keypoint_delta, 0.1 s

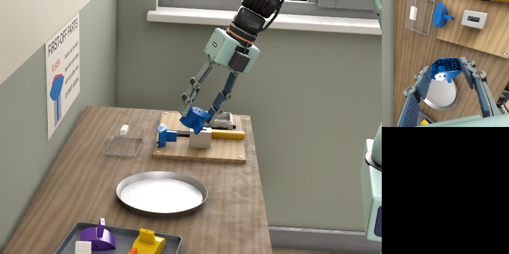R 43 466 1333, -41 91 0, 82 37 44, 61. Base. Camera 1427, 2 36 93, 100 -5 0

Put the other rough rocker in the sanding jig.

R522507522492487496452482520 B500500500
